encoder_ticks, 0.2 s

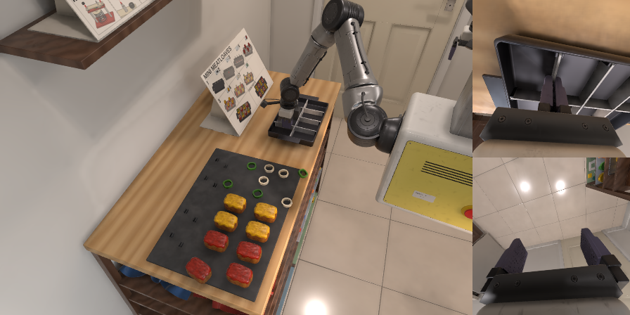R joints 104 8 -89 65 -79 98 -121, 598 5 300, 0 0 -100, 0 100 0, 94. L joints 123 25 136 116 73 25 -22, 289 558 29, 0 0 -100, 100 7 0, 2. Torso joints 412. Base. Camera -783 178 992, 60 36 -72, 47 -88 -5
3230,2135,1035,2791,1155,3165,667,94,3453,2335,3597,3363,2879,2336,1802,2,412,0,0,2048

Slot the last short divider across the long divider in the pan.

3230,2136,1034,2792,1154,3165,667,94,3453,2335,3597,3363,2879,2336,1802,16,412,0,0,2048
